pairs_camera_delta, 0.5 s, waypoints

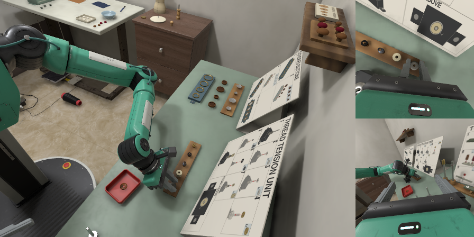R -280 262 396, 80 -33 50, 55 73 -40, 110. L -16 227 703, 53 66 53, -18 70 -69, 24. Camera 695, 8 -69 -72

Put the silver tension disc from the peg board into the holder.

L: position x=+2 y=-31 z=-28 rotation rx=-0.4 ry=+1.6 rz=+1.2 grip=-23
